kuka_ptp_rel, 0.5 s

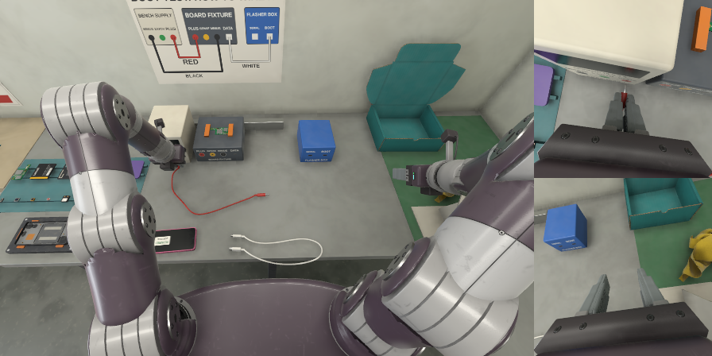R joints 47 0 35 112 82 27 60, 405 -406 167, 63 -1 -77, 0 -100 1, 50. L joints 11 52 -12 110 41 8 128, 568 268 52, 42 -1 -91, -2 -100 0, 9. Torso joints 652. Base. Head -3 54. Camera 15 -4 718, 58 -3 -81, -5 -100 0

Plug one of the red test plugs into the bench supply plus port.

R: PTP_REL {A1 -0.01, A2 0.07, A3 -0.01, A4 -0.05, A5 -0.01, A6 -0.01, A7 0.02}
L: PTP_REL {A1 -0.53, A2 1.71, A3 -0.42, A4 -3.24, A5 -9.08, A6 1.42, A7 9.63}
L: GRIP(0.1)
